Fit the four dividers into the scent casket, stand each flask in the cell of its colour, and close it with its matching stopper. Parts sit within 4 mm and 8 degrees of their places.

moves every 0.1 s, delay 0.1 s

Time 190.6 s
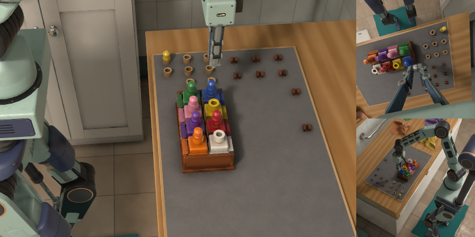C549 R518717485500600500491499600017e454596454

R502491451
R503492450
R503494449
R503498452
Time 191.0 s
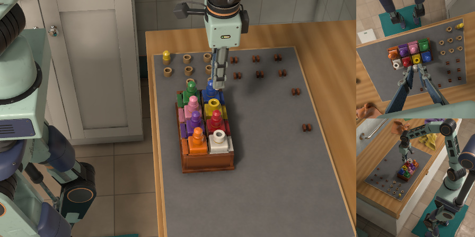C549 R519713463499600500491499600017e448594447

R502505462
R501511472
R501512484
R500510494
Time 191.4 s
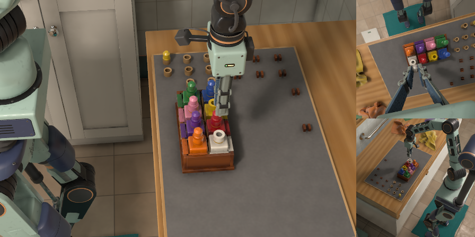C549 R520715446499600501491499600017e448595441

hold
R500502500
hold
hold
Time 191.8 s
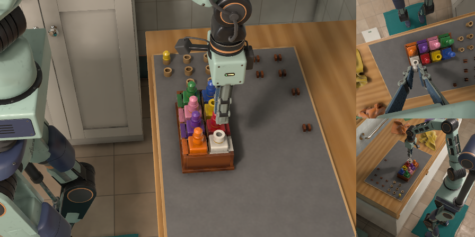C549 R520717444499600500491500600017e449595440

hold
R500507500
R500514500
R500518500
R501517501
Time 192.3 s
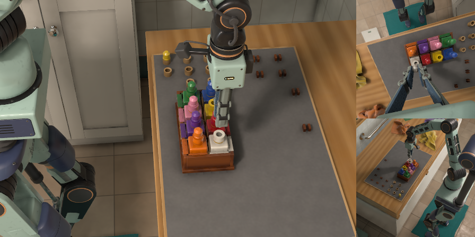C549 R520721444499600500491500600017e451597440

R500514501
R500510500
R500509500
R500510500
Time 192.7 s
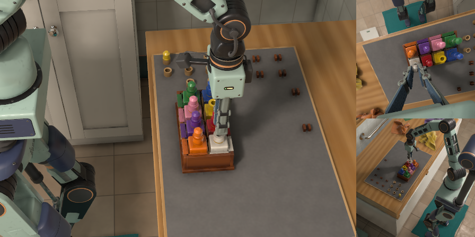C549 R520727444499600500491500600017e454599439

R499512500
R498515500
R498516500
R497514500e506506495
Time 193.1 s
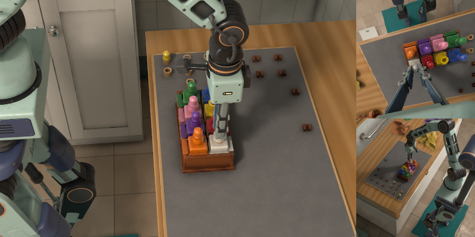C549 R520730444500600500491500600017e456600439

R497515500
hold
hold
R499507500
